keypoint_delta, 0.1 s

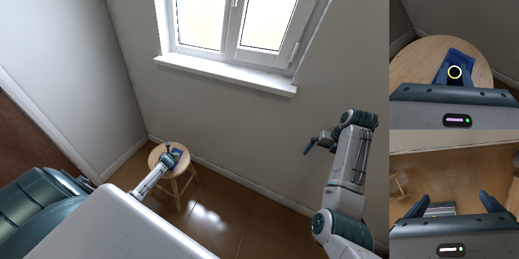R 542 545 381, 0 100 0, 87 0 -50, 110. L -144 832 615, 3 65 76, 100 0 -4, 23. Camera 1329, 0 70 71, 100 0 0

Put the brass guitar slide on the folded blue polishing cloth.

R500500500 L500506500478500500522500499
